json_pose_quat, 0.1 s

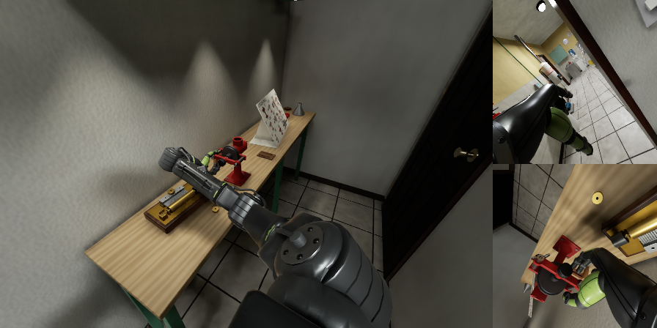R 515 -600 175, 0 -100 0, 1 0 -100, 49, tips 15 14 124, 24 80 125, 5 77 125, -10 40 66, -21 39 60. L 534 333 342, 46 1 -89, -89 -1 -46, 72, tips 15 13 123, 15 -106 124, 6 -43 74, -10 -40 66, -22 -39 59. Base. Head -60 34. Camera 69 -76 612, 41 -72 -56, -87 -50 0
{"right": {"position": [0.515, -0.600, 0.175], "rotation": [0.003, 0.001, 0.706, -0.708], "gripper": 0.049, "thumb": [0.015, 0.014, 0.124], "index": [0.024, 0.080, 0.125], "middle": [0.005, 0.077, 0.125], "ring": [-0.010, 0.040, 0.066], "little": [-0.021, 0.039, 0.060]}, "left": {"position": [0.534, 0.333, 0.342], "rotation": [0.169, -0.690, 0.684, -0.166], "gripper": 0.072, "thumb": [0.015, 0.013, 0.123], "index": [0.015, -0.106, 0.124], "middle": [0.006, -0.043, 0.074], "ring": [-0.010, -0.040, 0.066], "little": [-0.022, -0.039, 0.059]}, "base": [0.000, 0.000, 0.000], "head": [-1.048, 0.594]}

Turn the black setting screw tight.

{"right": {"position": [0.503, -0.599, 0.147], "rotation": [0.004, -0.001, 0.707, -0.708], "gripper": 0.048, "thumb": [0.015, 0.015, 0.124], "index": [0.024, 0.077, 0.125], "middle": [0.006, 0.079, 0.125], "ring": [-0.010, 0.040, 0.065]}, "left": {"position": [0.532, 0.333, 0.343], "rotation": [0.169, -0.690, 0.684, -0.167], "index": [0.015, -0.107, 0.123], "middle": [0.006, -0.044, 0.073], "little": [-0.021, -0.039, 0.060]}, "base": [0.000, 0.000, -0.001], "head": [-1.047, 0.594]}
